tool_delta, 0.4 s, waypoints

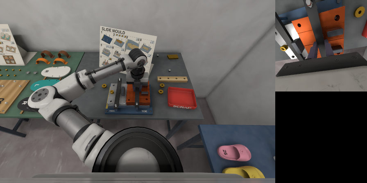R -2 522 391, -1 100 1, 100 1 -1, 24. Base. Head 0 54. Camera 612, 0 81 58, 100 0 0

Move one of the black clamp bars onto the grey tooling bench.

R500498452500500498476 B500500500 E499500
